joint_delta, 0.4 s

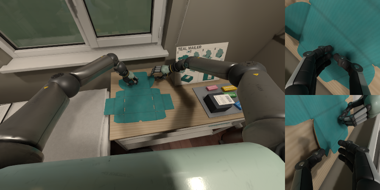R joints 80 36 -110 59 -18 35 65, 729 -160 74, 30 71 -64, 23 59 77, 35, tips 0 -30 146, 23 23 146, 0 23 146, -23 23 146. L joints 72 12 -85 50 -57 -5 68, 706 17 24, 24 -33 -92, -53 75 -40, 4, tips 0 11 144, 23 -10 147, 0 -10 147, -23 -10 147. Torso joints 733. Base. Head -5 55. Camera 124 -9 669, 57 -5 -82, -9 -100 0

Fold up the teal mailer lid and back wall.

R481498501458506537486494t500506499i500501500m500501500r500501500 L494493496487506504494516t500515505i500500500m500500500r500500500 T499 B500500501 E500500
